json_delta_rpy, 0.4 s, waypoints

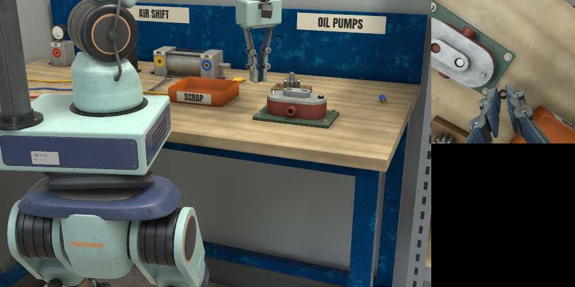R 409 -259 104, 1 1 -100, -54 84 0, 12. Camera -1048 -367 487, 92 14 -36, 14 -99 -2

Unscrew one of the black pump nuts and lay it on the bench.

{"arm": {"position": {"x": 8.8, "y": 30.6, "z": -35.6}, "rotation": {"roll": 0.3, "pitch": 0.3, "yaw": -49.0}, "grip": 0.00}}
